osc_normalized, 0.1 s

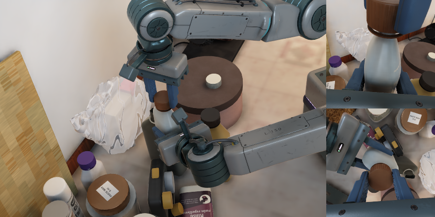R 673 -106 450, 4 -1 -100, 70 -71 3, 38. L 677 -111 351, 15 -91 -38, -99 -15 -3, 43. Camera 783 556 1110, -11 -69 -72, -94 30 -15

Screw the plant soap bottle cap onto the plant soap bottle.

[0.000, 0.000, 0.000, -0.003, -0.003, -0.027, 0.49, 0.000, 0.000, 0.000, 0.000, 0.000, 0.000, 0.41]
